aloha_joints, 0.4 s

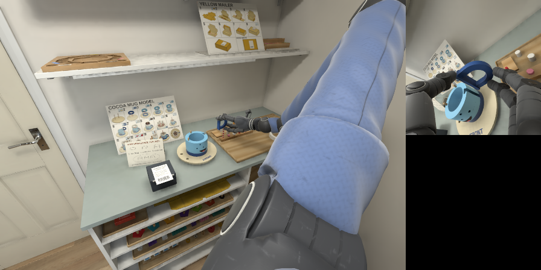R joints 20 122 -90 110 51 -5 -116, 451 -930 181, 93 -22 -30, -37 -56 -74, 69, tips 0 -46 177, 15 49 178, -15 42 178. Torso joints 725. Base. Head -60 32. Camera 96 -88 663, 43 -73 -53, -86 -51 0
[0.345, 2.130, -1.572, 1.924, 0.890, -0.094, -2.031, 0.45, 0.000, -0.046, 0.177, 0.015, 0.049, 0.178, -0.015, 0.042, 0.178, 0.725, 0.000, 0.000, 0.000, -1.040, 0.553]

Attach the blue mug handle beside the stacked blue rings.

[0.305, 2.098, -1.410, 1.942, 0.764, -0.060, -2.052, 0.36, 0.000, -0.034, 0.175, 0.015, 0.035, 0.177, -0.015, 0.035, 0.176, 0.725, 0.000, 0.000, 0.000, -1.040, 0.553]
